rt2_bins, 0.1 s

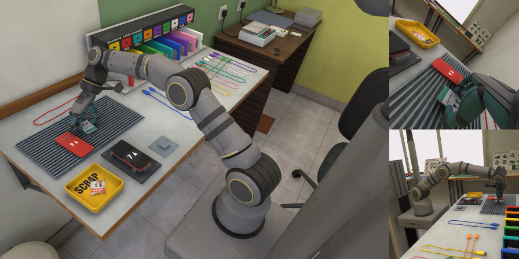R 574 78 17, -9 1 -100, 9 100 0, 18, tips 14 17 91, 14 59 92, 5 37 57. Base. Camera 10 416 586, 35 -65 -67, -82 -56 11

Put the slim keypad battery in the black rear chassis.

0 119 128 133 128 128 128 245 128 128 128 128 128 128 128 128 127 128 128 128
